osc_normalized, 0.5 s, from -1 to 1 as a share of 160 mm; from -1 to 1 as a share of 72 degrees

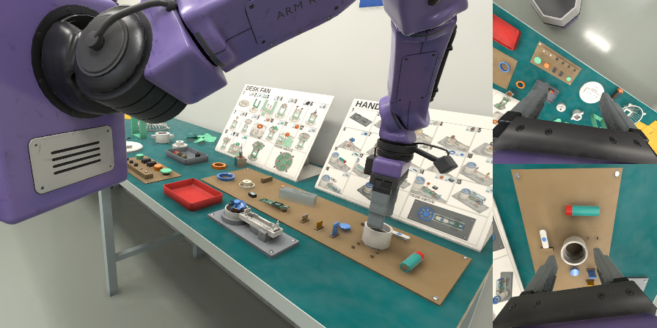R 439 -523 70, 0 0 -100, -98 22 0, 68. L 510 279 329, 0 0 -100, 0 100 0, 94. Base. Camera -196 -498 342, 87 38 -31, 42 -90 6

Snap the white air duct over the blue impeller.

[0.007, -0.002, -0.067, 0.001, 0.000, -0.085, -0.44, 0.000, 0.000, 0.000, 0.000, 0.000, 0.000, -1.00, 0.000, 0.000, 0.000]
